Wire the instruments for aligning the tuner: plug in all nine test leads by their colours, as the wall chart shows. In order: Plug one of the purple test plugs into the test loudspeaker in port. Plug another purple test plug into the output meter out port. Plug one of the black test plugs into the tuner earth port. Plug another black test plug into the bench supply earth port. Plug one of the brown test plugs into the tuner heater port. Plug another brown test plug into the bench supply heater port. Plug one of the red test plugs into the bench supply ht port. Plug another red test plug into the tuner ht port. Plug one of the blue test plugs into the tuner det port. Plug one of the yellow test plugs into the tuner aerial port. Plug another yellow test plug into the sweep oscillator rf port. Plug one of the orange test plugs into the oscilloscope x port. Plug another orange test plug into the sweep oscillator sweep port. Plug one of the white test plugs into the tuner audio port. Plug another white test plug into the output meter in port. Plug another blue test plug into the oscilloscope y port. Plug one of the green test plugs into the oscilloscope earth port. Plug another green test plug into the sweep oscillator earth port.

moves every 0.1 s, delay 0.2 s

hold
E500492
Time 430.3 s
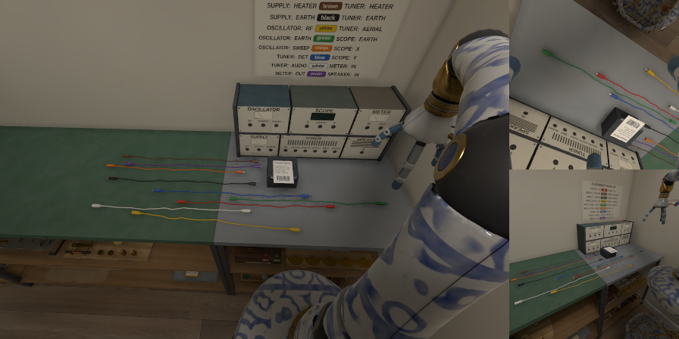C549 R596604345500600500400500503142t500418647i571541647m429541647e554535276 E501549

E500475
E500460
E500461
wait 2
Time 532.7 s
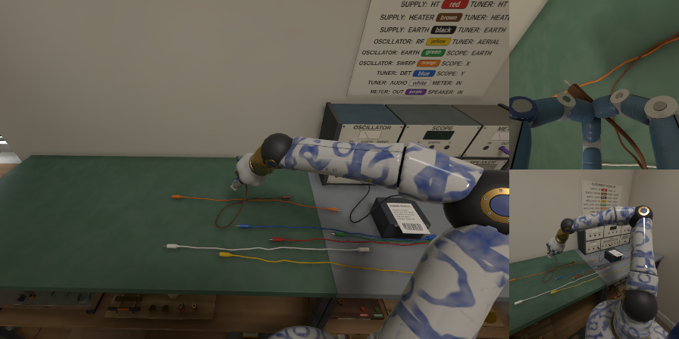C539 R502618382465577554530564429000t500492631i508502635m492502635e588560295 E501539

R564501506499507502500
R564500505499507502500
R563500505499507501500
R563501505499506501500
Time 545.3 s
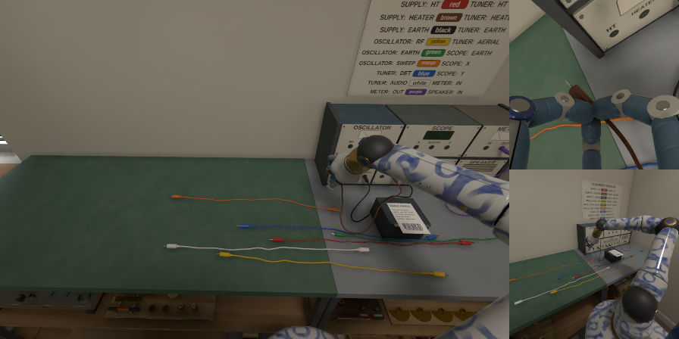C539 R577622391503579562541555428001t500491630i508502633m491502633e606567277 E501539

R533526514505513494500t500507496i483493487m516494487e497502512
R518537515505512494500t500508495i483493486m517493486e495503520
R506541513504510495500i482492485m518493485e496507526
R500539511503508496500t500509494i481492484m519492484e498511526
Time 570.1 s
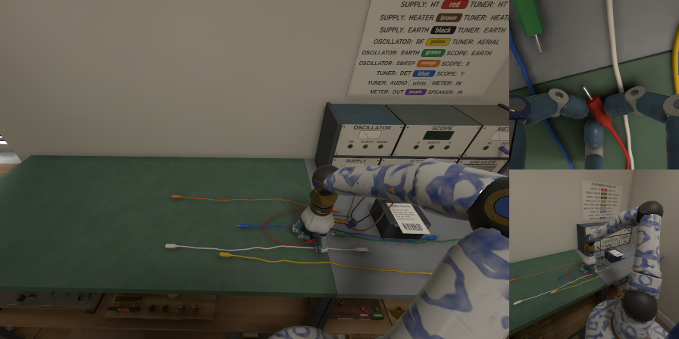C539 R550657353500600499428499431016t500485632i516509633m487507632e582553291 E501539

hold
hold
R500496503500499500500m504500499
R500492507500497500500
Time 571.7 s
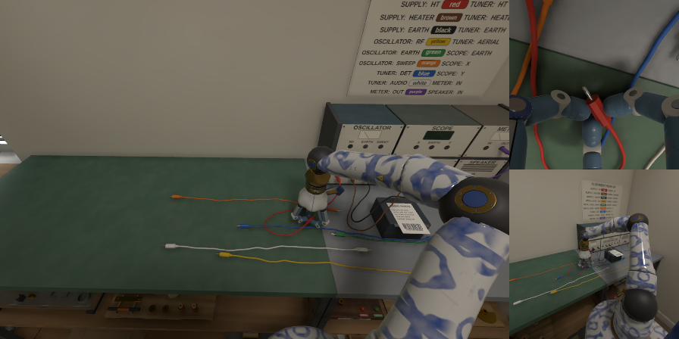C539 R550656372500600499480499402011t500488631i515509633m490503630e586566305 E501539

R500504503t500501500i498499499m501500500
Rt500499500i501500500m499500500
Rt500498500i501500500m499501500
Rt500498500i502501500m498502500
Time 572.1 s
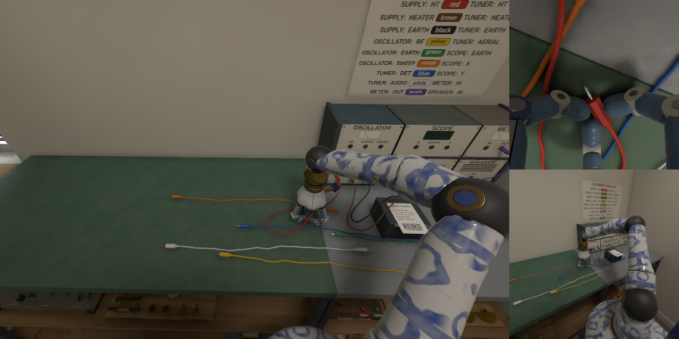C539 R549657374500600499486499401012t500487631i516510633m490503631e587568307 E501539

Rt500497500m498502500
Rt500494500i505503499m493505500
Rt500492500i505503499m492506501
Rt500494501i503502500m493506502
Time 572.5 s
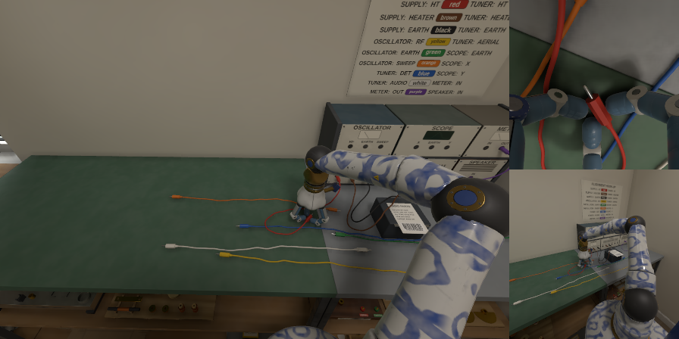C539 R549657374500600499485499401019t500483631i518511633m487505630e587568307 E501539

Rt500496501i500500501
Ri499499500
hold
R500499500
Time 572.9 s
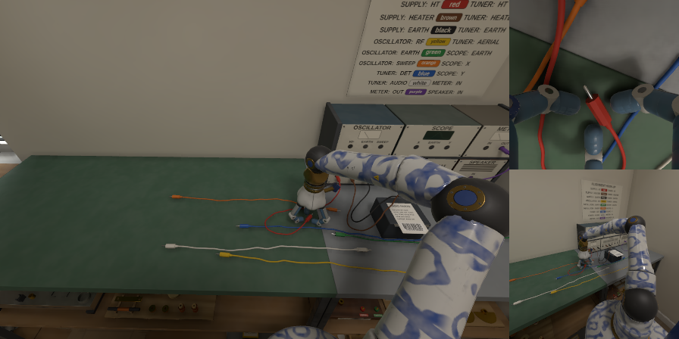C539 R549657374500600499485499401031t500477632i521512633m481511632e587568307 E501539

R500496500m499501500e503502499
R500493500e503500498
R500490500
R500488500
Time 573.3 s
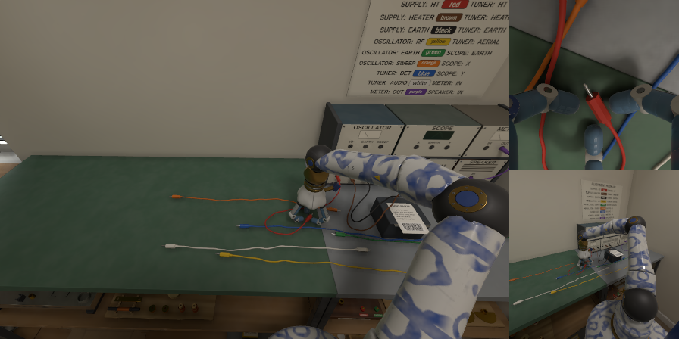C539 R549656374500600499485499401031t500476632i521512633m480511632e587568307 E501539

R500491500
hold
R500500500
hold
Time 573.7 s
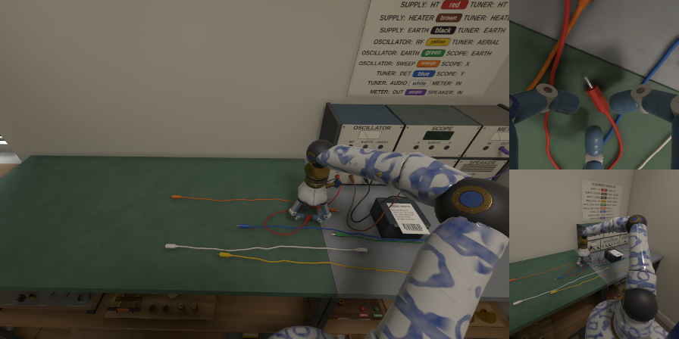C539 R549652374500600499485499401031t500476632i521512633m480512632e587567306 E501539

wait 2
R499499499503502499500t500505500i496498500m504498500
R498499498506505498500
R497499496509507497500i496498500m504498500
R496499496512508496500t500499500i499500500m501500500
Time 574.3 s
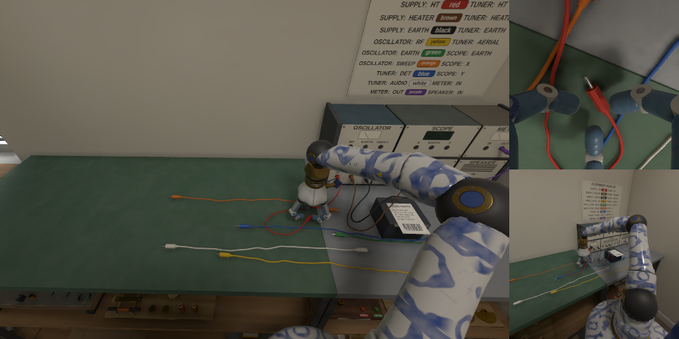C539 R549652373502600502483502401028t500479632i519511633m481511632e586565304 E501539

R495498495513509496500t500501499i497498498m503498498
R495498495512509496500t500501500i498499500m501499500
R495499496512510495500t500500499i499499500m501499500
R495499496513510495500t500502499i497498499m503498499
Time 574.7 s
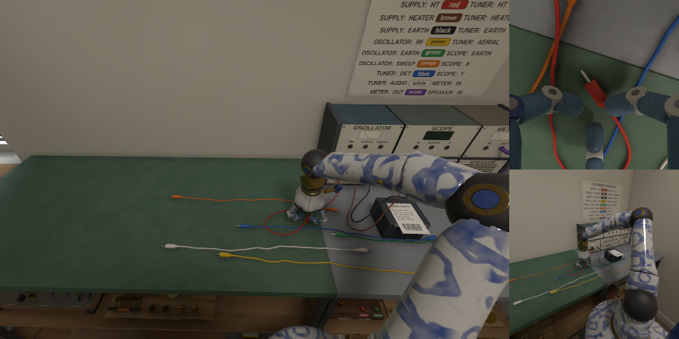C539 R548652372509598519471520406021t500481632i516509632m484509632e580556297 E501539

R495498496513509495500t500500501i499500500m500500501
R496498496513509495500t500502500i497499499m502499499
R495499496512509496500t500501501i501500501m499500501
R496499496511509496500t500501499i499499499m502499499
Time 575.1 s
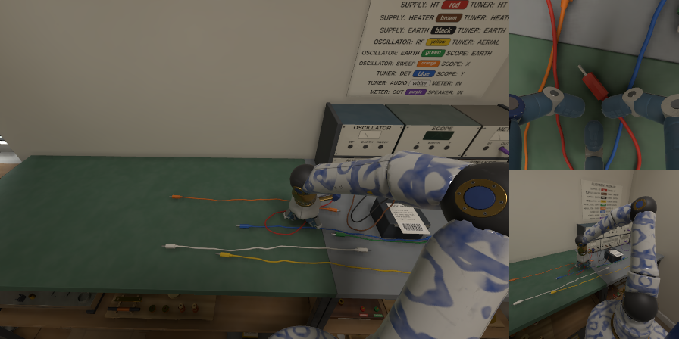C539 R546651371520592535461540417018t500482632i514508632m486508632e568548292 E501539

R497499497509507496500t500500501i501500501m499500501
R497499498506505498500i501501501
R499500499503502499500t500500501m499501501
hold
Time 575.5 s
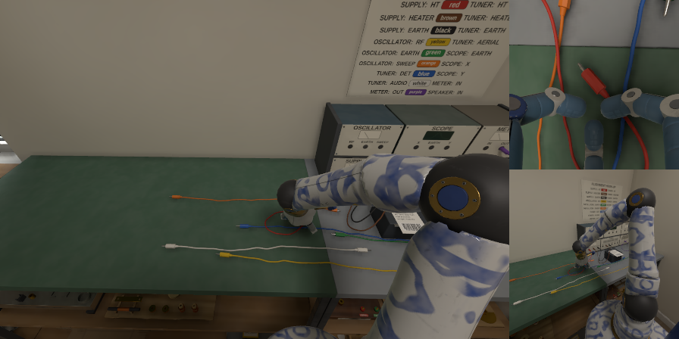C539 R545651370530584545455554429017t500483632i514508632m486508632e561545290 E501539

R500500500
hold
R501500500
R505503502500501500500
R509507503500502500500
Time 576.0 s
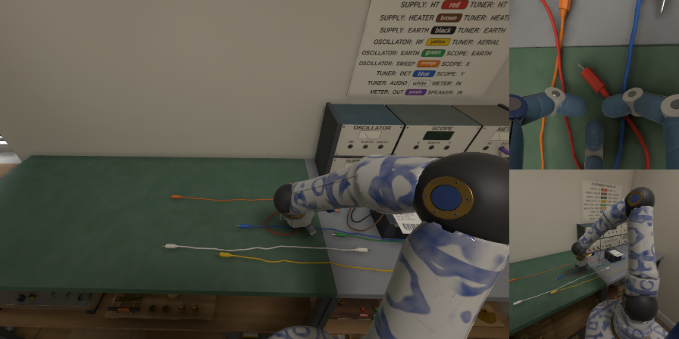C539 R545651370531583546454556431018t500483633i515509633m485509632e560545291 E501539

R509509503500502500500
R508510503
R505510502
R502508500
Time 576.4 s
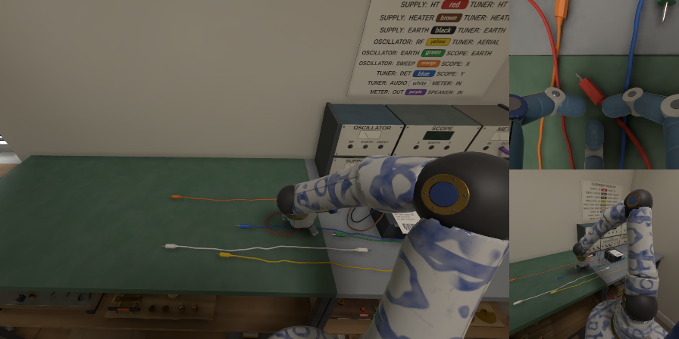C539 R548654371532583545453555432018t500483633i515509633m485509633e562547294 E501539

R500505499
hold
Ri497499502m504499501
Ri497500502
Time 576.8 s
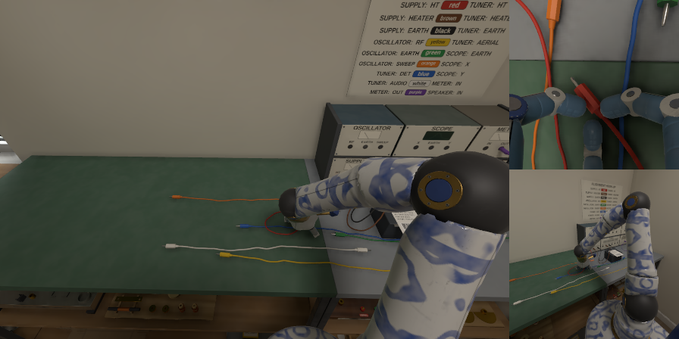C539 R549656371532583546453556432017t500483633i514507631m485507632e563548295 E501539

Ri496500501m505500500
Ri495499500m506499500
Ri499502500
Rm505499500
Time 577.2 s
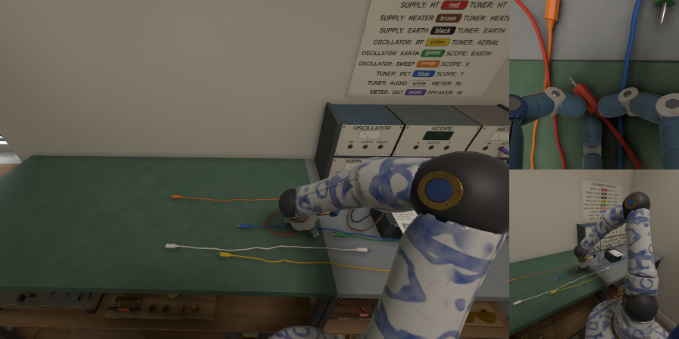C539 R549656371532583545453555432013t500483633i512505632m488505633e563548295 E501539

Ri500502500m505498500
Rt500502499i497500499m503500498
Rt500504498i494499498m504499496
Rm504499496
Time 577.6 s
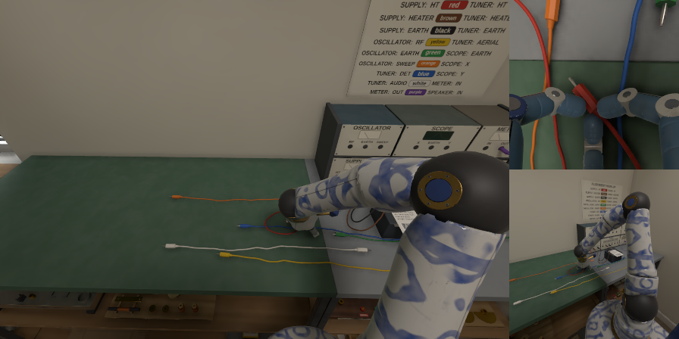C539 R549656371532583545453556432010t500483633i512505632m492503633e563548295 E501539

hold
hold
R495488505
R489472509501499501500e496493486
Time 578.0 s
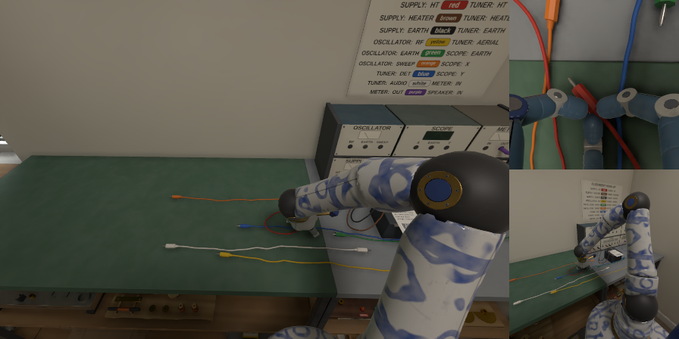C539 R549656371532583545453556432008t500485631i512505632m492503632e563548295 E501539

R484456512501497501500t500502500i494498497m505498497e494490479
R485446514501496501500e492488476
R498445517502495502500t500503499i493498496m507497496e496489475
R517450519502494502500t500503499i492497496m508497495e504492476
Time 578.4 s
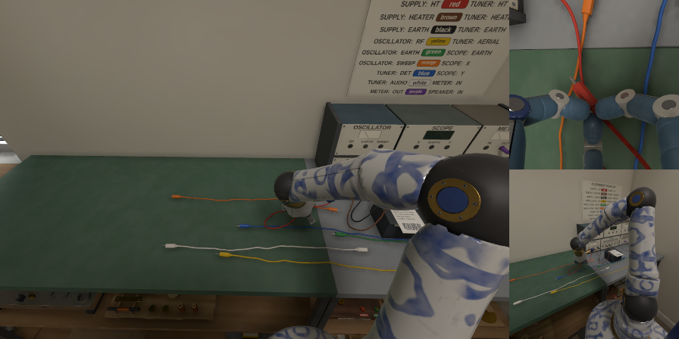C539 R543639376529583547454556431005t500487631i510504632m492503632e560543287 E501539

R539465519502494502500t500504498i491497495m509496494e513497480
R554479517503493503500t500503499i491497495m510497494e524502485
R562487516503493503500t500504499i490497494m511497493e534507488
R564488516503493502500t500504498i489496493m512496492e541513492
